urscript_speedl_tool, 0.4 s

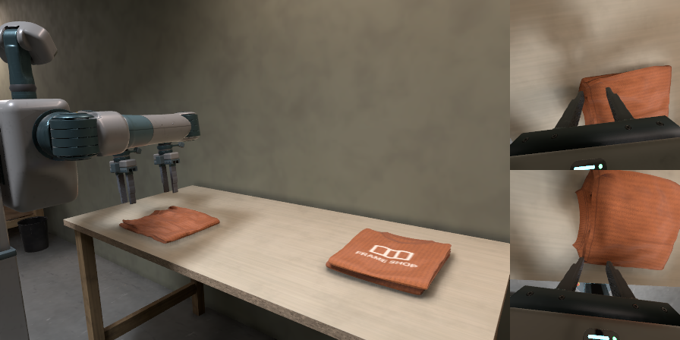R -527 393 1439, 8 99 -7, 76 -11 -64, 54. L -391 393 1603, 8 99 -7, 76 -11 -64, 53. Base. Camera 503, -1 19 98, 100 3 0

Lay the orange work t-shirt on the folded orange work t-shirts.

speedl(in_tool([0.003, -0.055, 0.062, -0.05, 0.00, 0.00]), a=5) # right
rq_move(136) # right
speedl(in_tool([-0.012, -0.056, 0.062, -0.05, 0.00, 0.00]), a=5) # left
rq_move(137) # left
set_base([0.000, 0.000, 0.000])
